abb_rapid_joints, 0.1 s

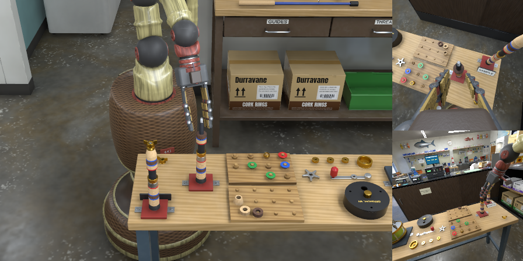R joints 0 -18 31 105 0 35 -1, 568 0 225, 45 0 -89, 0 -100 0, 43. Torso joints 52. Base. Camera 1798 -462 1153, -76 28 -59, 34 94 0
MoveAbsJ [0.2,-17.6,31.4,104.5,0.3,34.6,-0.5], vmax, fine, tool0;
g_MoveTo 42.9;
Set_torso [52.2];
Set_base [0.0,0.0,0.0];

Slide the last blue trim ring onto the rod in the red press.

MoveAbsJ [-2.2,-20.0,32.0,107.4,-1.1,34.0,2.3], vmax, fine, tool0;
Set_base [-0.1,0.1,0.0];
